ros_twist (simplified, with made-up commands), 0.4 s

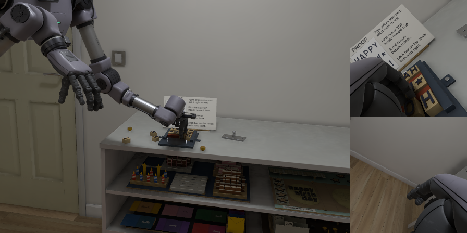R 430 -247 345, 0 0 -100, 100 0 0, 96, tips 15 -12 123, 26 105 124, 5 106 125, -16 106 122, -40 102 103. L 399 513 42, -6 20 -98, 23 -95 -21, 27, tips 14 -26 124, 22 -69 125, 5 -68 125, -12 -42 56, -28 -40 51. Base. Camera 1031 -959 558, -40 88 -26, 90 42 4

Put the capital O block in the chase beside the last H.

right_twist: {linear: {x: 0.000, y: 0.000, z: 0.000}, angular: {x: 0.00, y: 0.00, z: 0.00}}
right_gripper: {position: 0.096}
right_thumb: {thumb_x: 0.000, thumb_y: 0.000, thumb_z: 0.000}
right_index: {index_x: 0.000, index_y: 0.000, index_z: 0.000}
right_middle: {middle_x: 0.000, middle_y: 0.000, middle_z: 0.000}
right_ring: {ring_x: 0.000, ring_y: 0.000, ring_z: 0.000}
right_little: {little_x: 0.000, little_y: 0.000, little_z: 0.000}
left_twist: {linear: {x: 0.005, y: 0.011, z: -0.016}, angular: {x: 0.00, y: 0.00, z: 0.00}}
left_gripper: {position: 0.013}
left_thumb: {thumb_x: 0.000, thumb_y: 0.000, thumb_z: 0.000}
left_index: {index_x: 0.000, index_y: 0.000, index_z: 0.000}
left_middle: {middle_x: 0.000, middle_y: 0.000, middle_z: 0.000}
left_ring: {ring_x: 0.000, ring_y: 0.000, ring_z: 0.000}
left_little: {little_x: 0.000, little_y: 0.000, little_z: 0.000}
cmd_vel: {linear: {x: 0.000, y: 0.000}, angular: {z: 0.000}}
